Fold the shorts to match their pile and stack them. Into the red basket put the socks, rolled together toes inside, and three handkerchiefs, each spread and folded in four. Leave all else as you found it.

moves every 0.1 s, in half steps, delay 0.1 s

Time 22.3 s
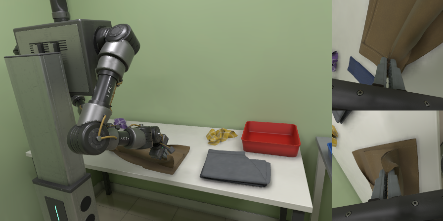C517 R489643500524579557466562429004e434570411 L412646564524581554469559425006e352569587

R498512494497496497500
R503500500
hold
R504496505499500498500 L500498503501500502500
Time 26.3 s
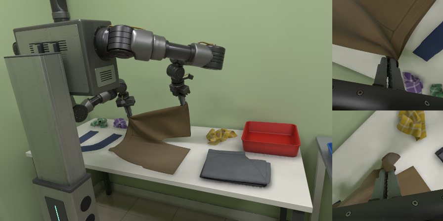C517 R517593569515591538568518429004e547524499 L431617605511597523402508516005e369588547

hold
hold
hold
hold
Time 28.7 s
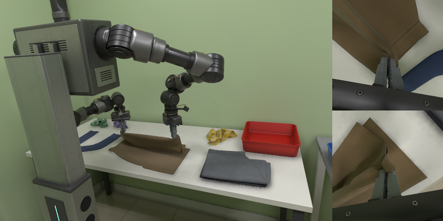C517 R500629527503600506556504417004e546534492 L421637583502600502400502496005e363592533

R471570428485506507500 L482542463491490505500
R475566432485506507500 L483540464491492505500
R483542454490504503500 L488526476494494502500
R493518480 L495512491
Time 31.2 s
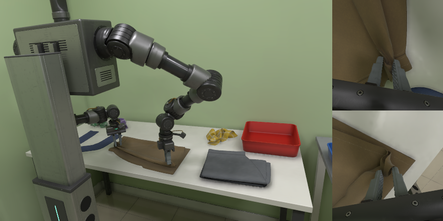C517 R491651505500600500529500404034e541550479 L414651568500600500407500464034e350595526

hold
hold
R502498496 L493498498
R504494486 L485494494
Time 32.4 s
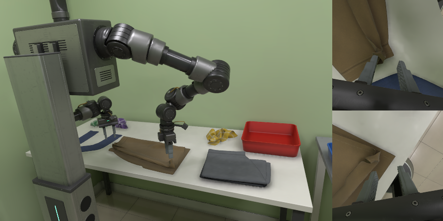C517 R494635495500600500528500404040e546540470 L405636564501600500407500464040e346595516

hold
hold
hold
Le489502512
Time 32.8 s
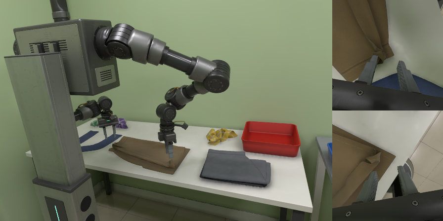C517 R494635495500600500528500404040e546540471 L406636564500600500407500464040e347595516

Le477502525
Le471502534
Le473502536
Le477500535
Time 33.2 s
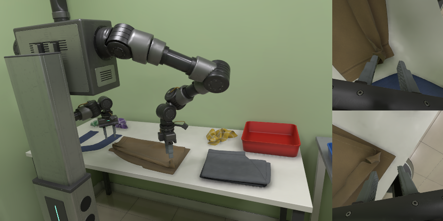C517 R494635496500600500528500404040e546540471 L406636564500600500407500464040e342595522

Le480500538
R500502503500498500540 L503500500500502500540e484498537
R494504518498490501540 L513504503498512501540e504500523
R490506535498482501540 L522506505497524500540e522498508
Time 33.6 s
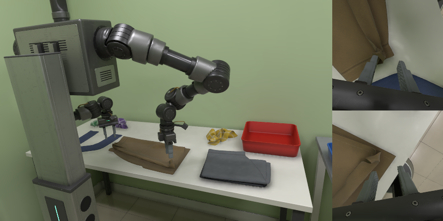C517 R494636496500600500529500404040e546540471 L406636564500600500407500464040e339595527

R486510546497476503540 L531508506497532500540e536500499
R487510547497474503540 L531508506497534500540e536500499
R485510547497474503531 L531510503496534501533
R486510546498474501500 L529508504496534501500
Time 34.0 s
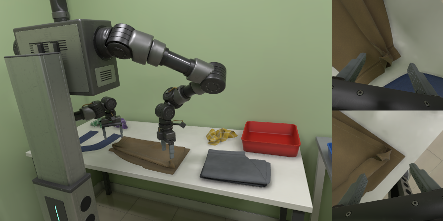C517 R491637503499600498542499409093e544543480 L411638565500600498402500482091e344595528

R485510544497476503500 L531508506497534500500
R486510546497476503500 L531508506497534500500
R486510546497476503500 L532508504497532500500
R486510546498474501500 L532508504497534500500
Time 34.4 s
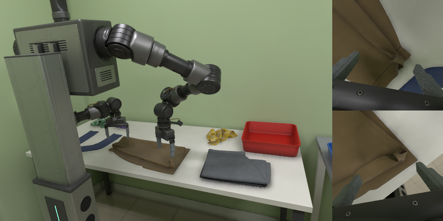C517 R488640513497600496559498419110e540546492 L418640566498600495400499509110e354594529

R486510546498474501500 L531508506497534500500
R486512546497474503500 L531510506496534498500
R489524543495476504500 L526524509494532500500
R492538540493480504500 L523536512492530499500
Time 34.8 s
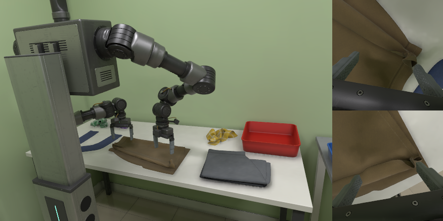C517 R485642522497600493572498431110e536548501 L424642567497600493405500532110e361593530

R494548539491480505500 L515530508493520501500
R492546538492482506500
R497528524495488504500
R498512510
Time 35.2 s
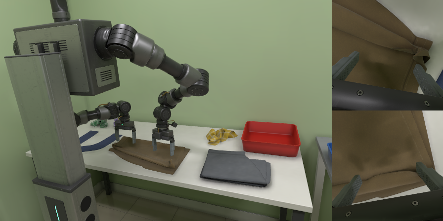C517 R484651530494599487581497441110e530552507 L427647569496599490410501543110e364592531

hold
hold
hold
hold
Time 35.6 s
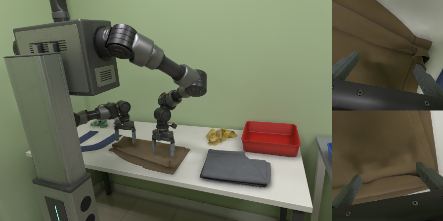C517 R484651531494599487581497442110e530552508 L426646568496599490409501542110e364592531

hold
hold
hold
hold
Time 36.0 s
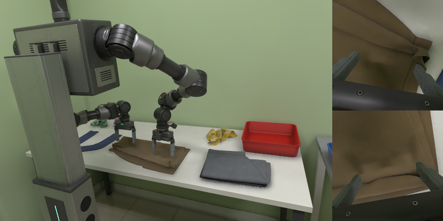C517 R484651531494599487581497442110e530552508 L426646568496599490409501542110e364592531

L498500504503484500500
R500498503 L496498508506468500500
L495498509507458499500
R498498504 L494498508507458499500
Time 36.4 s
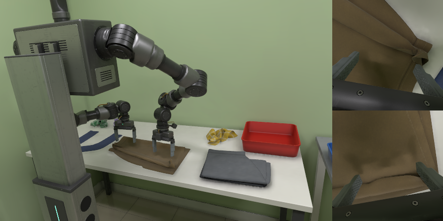C517 R484651531494599487581497442110e530552508 L426646569497600492404500529110e363592531

R500500503 L494498508507458499500
R501500504 L494498508506458500500
R501500504 L495498509506458500500
L493498511506458500500
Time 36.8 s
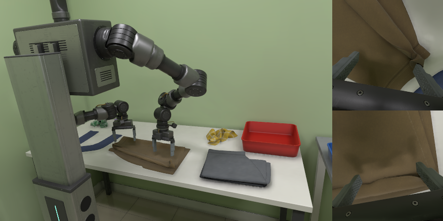C517 R484651532494599487581497442110e530552508 L425646571499600496400499497110e359593532

R500500503 L495498509507458499500
R500500503 L494498508507460499500
L495498507504462499500
R500500503 L497500505502462499500
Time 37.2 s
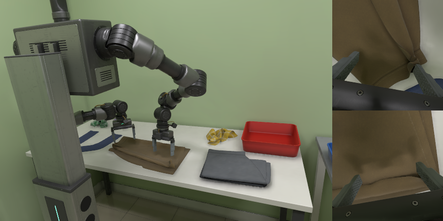C517 R484651532494599487581497442110e530552509 L424646573500600500404500473110e357593533

L500500503502462499500
L500500500502462499500
L500500503502462499500e502498512
R498500501 L498500501502462499500
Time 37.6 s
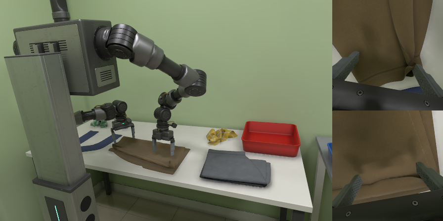C517 R484651532494599487581497442110e530552509 L424646573501600501416502446110e356593535

L498500501502462499500
L498500501502462499500
L500500503502462499500
R498500501 L500500503502462499500
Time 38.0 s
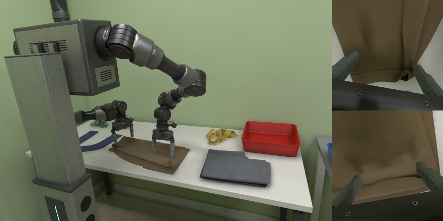C517 R484651533494599487581497442110e530552509 L423646574502600503431503428110e356593536

L498500501502462499500
L498500501502464499500
R501500502 L498500501499464498500
R500500503 L500500503499462498500
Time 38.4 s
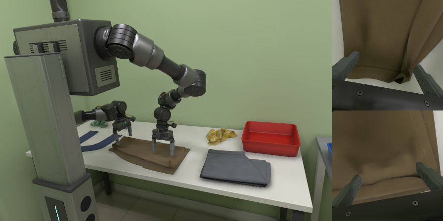C517 R484651533494599487581497442110e529552509 L423646574502600504452504413110e356593537

L498500501502462499500
R498502501 L498500501502462499500
L498500501502462499500
R498502501 L501502502500460497500
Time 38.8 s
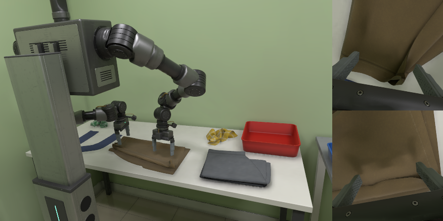C517 R484652533494599487581497442110e529552509 L423646575502600505480505402110e357593538

L501504502500458497500
L503504500500458497500
R498502501 L504502502500458497500
R500502503 L503502503499458498500
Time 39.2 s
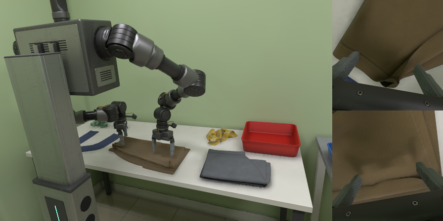C517 R484652534494599487581497442110e529552510 L423647575502600506509505401110e358592538

R500502503 L501504502499458498500
L501504502500460497500
R498502501 L501504502500460497500e519496497
R498502501 L501504502500458497500
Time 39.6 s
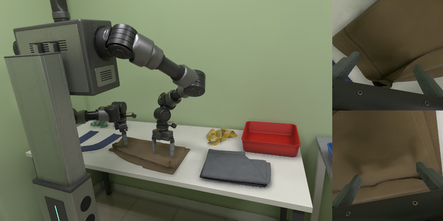C517 R484652534494599487581497442110e529553510 L424647575502600506533505406110e360592538

R500502503 L503504500500458497500
R500502503 L501506502499458498500
R498502501 L503508500499462498500
R498504501 L503508500499472498500
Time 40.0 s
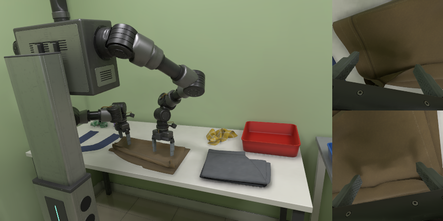C517 R484653534494599487581497442110e528553510 L424648576502600506559503419110e364591537

L502506499500486500500e498502491
Le483506499
R499500498 L498500501500500500500e474508501
Le475508498
